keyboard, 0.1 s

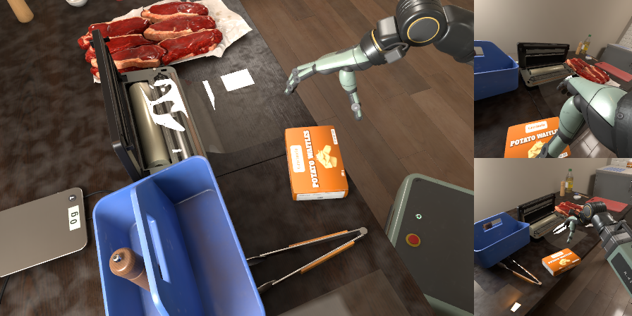R 129 572 519, -20 93 -31, -86 -1 52, 96, tips 15 -29 114, 21 122 114, 4 122 115, -13 123 111. Camera 765, -6 82 57, 100 8 0

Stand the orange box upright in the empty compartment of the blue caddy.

> f15 w7 k2 q7
